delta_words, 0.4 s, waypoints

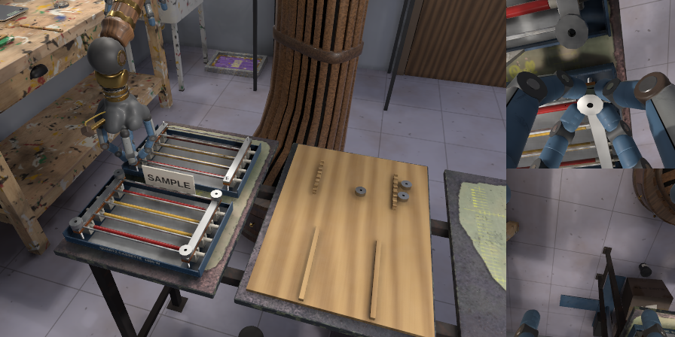R -420 493 1440, 0 100 0, 63 0 -77, 195, tips 0 -110 179, 109 0 179, 0 109 179, -109 0 179. L -330 662 832, 0 100 0, -96 0 -28, 22, tips 0 19 179, 20 1 178, 0 -22 179, -21 1 178. Camera 730, 0 65 76, 100 1 0

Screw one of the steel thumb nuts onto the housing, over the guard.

R right 0 tipaway 0 L right 1 up 1 cw 44 close 14t500488494i485500492m500518490r517499491
